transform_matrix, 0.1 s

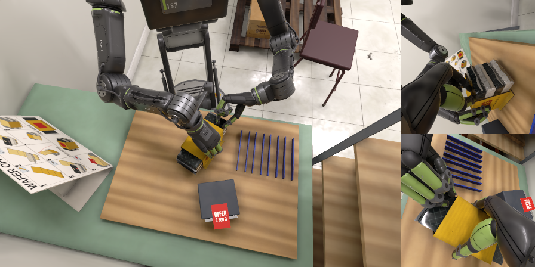R 477 -24 103, -26 -15 -95, 68 68 -29, 96, tips 15 -9 124, 21 105 124, 4 104 125, -12 102 122, -28 101 104. L 445 46 127, 57 -60 -56, 72 69 -1, 2, tips 15 -35 124, 16 -59 125, 6 -44 75, -10 -40 66, -21 -39 59. Base. Camera 737 -72 797, -37 5 -93, 20 98 -2
right matrix: -0.689 0.677 -0.258 0.477 0.722 0.675 -0.154 -0.024 0.070 -0.292 -0.954 0.103; gripper: 0.096; thumb: 0.015 -0.009 0.124; index: 0.021 0.105 0.124; middle: 0.004 0.104 0.125; ring: -0.012 0.102 0.122; little: -0.028 0.101 0.104
left matrix: -0.395 0.721 0.570 0.445 0.399 0.693 -0.601 0.046 -0.828 -0.010 -0.561 0.127; gripper: 0.002; thumb: 0.015 -0.035 0.124; index: 0.016 -0.059 0.125; middle: 0.006 -0.044 0.075; ring: -0.010 -0.040 0.066; little: -0.021 -0.039 0.059
base: 0.000 0.000 0.000

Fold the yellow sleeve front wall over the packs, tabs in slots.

right matrix: -0.686 0.680 -0.258 0.478 0.724 0.673 -0.152 -0.025 0.069 -0.291 -0.954 0.103; gripper: 0.083; thumb: 0.015 0.001 0.126; index: 0.021 0.105 0.123; ring: -0.013 0.101 0.123; little: -0.028 0.100 0.105
left matrix: -0.397 0.721 0.568 0.445 0.409 0.693 -0.594 0.047 -0.822 -0.004 -0.570 0.122; gripper: 0.001; index: 0.017 -0.058 0.125
